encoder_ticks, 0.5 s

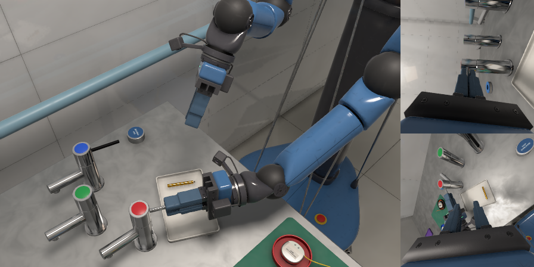R joints -17 6 115 -6 -86 -113, 559 -93 216, 58 7 -81, -62 -61 -49, 30. L joints -16 24 38 151 -32 -72, 701 -15 122, 86 -50 0, 6 11 -99, 7. Torso joints 757. Camera 947 293 777, -49 -46 -74, -69 72 1
1854,2117,3360,1982,1066,760,30,1872,2322,2477,3766,1688,1230,7,757

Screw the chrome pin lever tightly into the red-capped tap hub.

1855,2116,3361,1982,1066,760,30,1870,2319,2485,3768,1694,720,0,758
